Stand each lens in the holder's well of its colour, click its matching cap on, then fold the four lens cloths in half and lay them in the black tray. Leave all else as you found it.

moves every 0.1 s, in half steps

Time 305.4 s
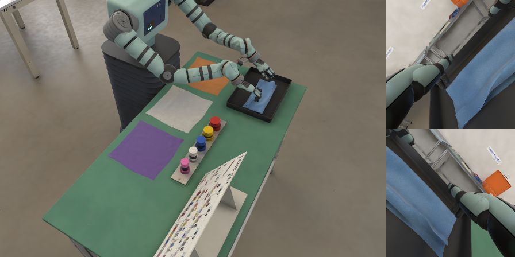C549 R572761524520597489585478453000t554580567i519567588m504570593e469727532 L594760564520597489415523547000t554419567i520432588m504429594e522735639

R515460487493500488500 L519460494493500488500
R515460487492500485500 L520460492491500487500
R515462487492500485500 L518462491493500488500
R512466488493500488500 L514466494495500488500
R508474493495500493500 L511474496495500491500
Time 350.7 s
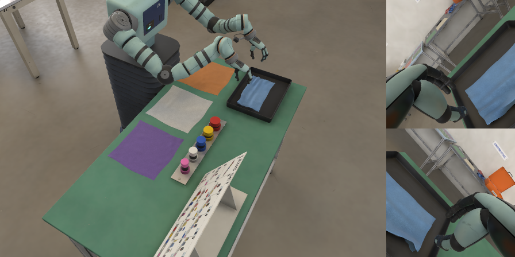C549 R559735530509599495587490453036t512515604i518563605m504564606e468720522 L583735573509599495413510548036t513485604i518437605m503436605e529729645

L501494498500500500500
L498494499
R497494501500500500500 L496496500
R498500499 L497502501500500500500
R503510499502500501500 L503510499
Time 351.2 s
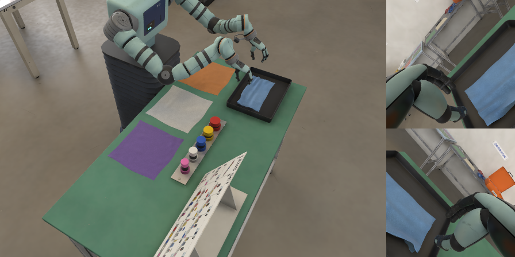C549 R560736530509599495587490453036t512515604i518563605m504564606e468720522 L584736573508600495413510548036t513485604i518437605m503436605e529729644

R509524495501500503500 L510522494501500503500
R513534491503500504500 L513532491503500504500t500499500
R514538489503500504500 L513538491503500504500t500500501m500501500
R513540491503502504500 L513540491503500504500
R513540491503500504500 L515540492503500504500
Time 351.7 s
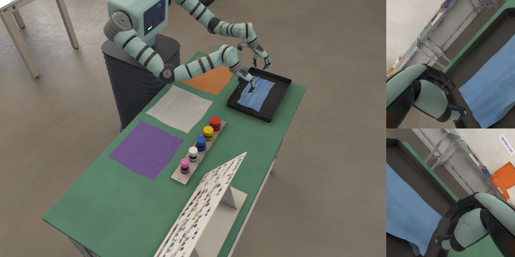C549 R564747527505600498587495452036t512515604i518563605m504564606e470720523 L588747571505600498412505548035t513485605i518437605m503437605e529729643

R513540491503500504500t500501500i500499500m500499500 L516540490503500504500t500498500
R513540491503500504500 L514540489501502503500t500500499i500501500
R514540489501500503500 L515540492501500503500
R513538491501500503500 L514538494503500504500
R512532495 L511534492501500503500
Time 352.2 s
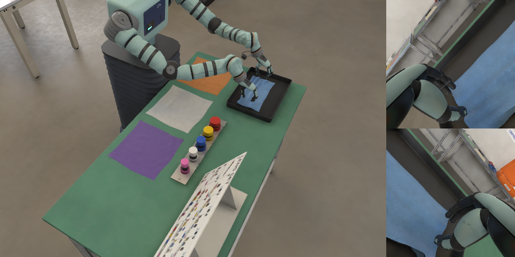C549 R569759525501600499588499452034t513516604i518563605m504563606e473717527 L593759568500600500412500548035t513484604i518437605m503437605e530727640

R506524496502500501500 L507524495499500502500
R501518498 L501516498t500499500
R498512499 L497512501500500500500
R497510501 L497510501
R497508501 L497510501
